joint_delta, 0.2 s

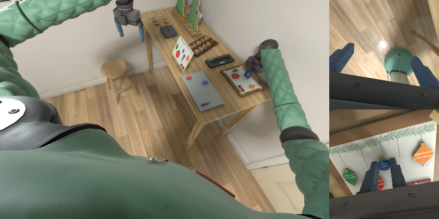R joints 46 20 -34 69 38 -100 71, 938 -246 42, 0 0 -100, -75 -66 0, 22. L joints 65 70 -61 115 84 -98 43, 676 433 308, 0 0 -100, 0 -100 0, 110. Torso joints 799. Base. Head 22 60. Camera 126 29 721, 46 19 -87, 38 -93 0

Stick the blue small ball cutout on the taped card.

R497499498495499507491496 E499500
